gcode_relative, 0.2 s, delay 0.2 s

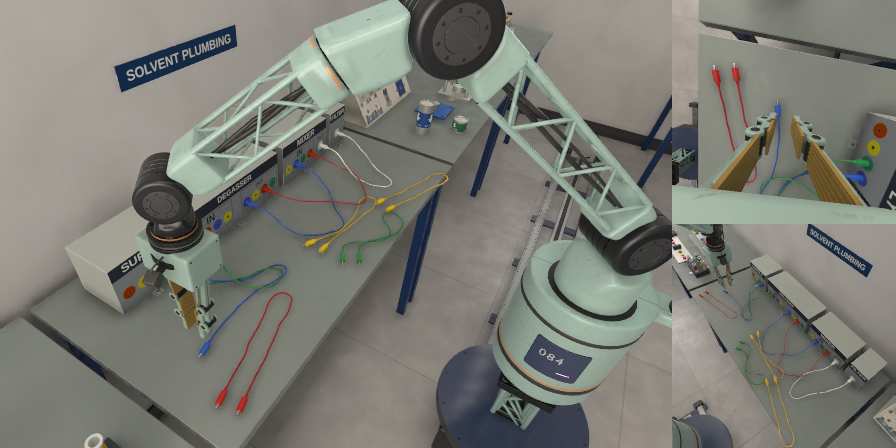R 614 -690 900, 0 -1 -100, 4 -100 1, 30. Camera 959 -192 1651, -67 -37 -65, -52 85 5

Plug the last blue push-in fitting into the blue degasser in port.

G91 G1 X2.0 Y2.5 Z0.1 A0.0 B0.4 C1.7 S30.4
